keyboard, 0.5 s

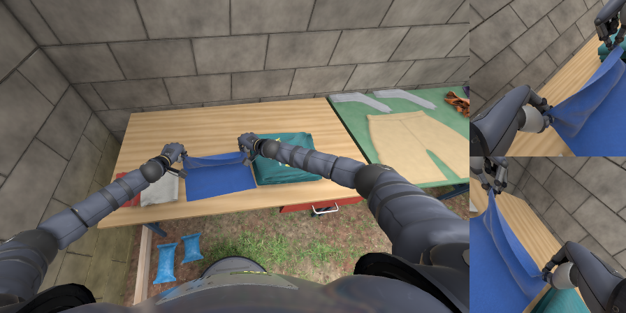R 34 674 512, -15 96 25, -58 -29 76, 0, tips 11 40 124, 17 50 125, 6 45 63, -10 43 56, -22 42 51. L -229 663 462, 8 93 36, -21 37 -90, 0, tips 15 -42 124, 24 -47 124, 6 -48 125, -10 -43 56, -22 -42 51. Base. Head -5 55. Camera 1596, 0 82 57, 100 0 0

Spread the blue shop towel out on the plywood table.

R> a4 r5 w20 e1 L> a4 r6 w23
